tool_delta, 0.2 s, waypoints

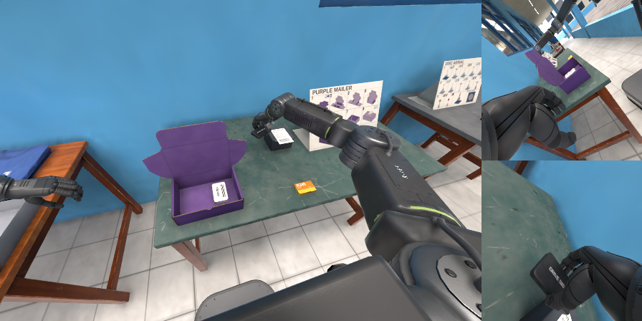R 97 461 612, 14 98 15, -72 0 69, 47, tips 13 9 105, 18 68 105, 3 68 105, -11 64 102, -23 63 92. L -518 442 235, 19 98 8, -89 21 -40, 40, tips 12 -13 104, 18 -66 105, 4 -66 105, -10 -66 102, -23 -68 92. Base. Camera 1374, 0 74 67, 100 0 0

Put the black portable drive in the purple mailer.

R501501499500500498486t501523496i500488498m500491498r501499501l500500500 L500501499500500498499t500500500i500501500m500500499l500500500 B500500500
